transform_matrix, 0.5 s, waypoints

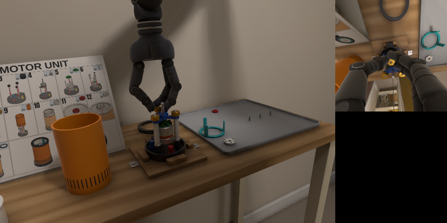R 586 -67 137, -1 0 -100, -55 -84 1, 2, tips 0 -17 175, 15 -1 173, -15 17 178. Base. Camera 163 308 307, 68 -66 -32, -71 -70 -7
matrix: 0.836 -0.548 -0.008 0.586 -0.548 -0.836 -0.004 -0.067 -0.004 0.008 -1.000 0.137; gripper: 0.002; thumb: 0.000 -0.017 0.175; index: 0.015 -0.001 0.173; middle: -0.015 0.017 0.178
base: 0.000 0.000 0.000

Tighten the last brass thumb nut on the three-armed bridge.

matrix: 0.696 -0.718 -0.002 0.584 -0.718 -0.696 -0.009 -0.068 0.005 0.008 -1.000 0.137; gripper: 0.007; thumb: 0.000 -0.020 0.175; index: 0.015 0.002 0.172; middle: -0.015 0.021 0.178
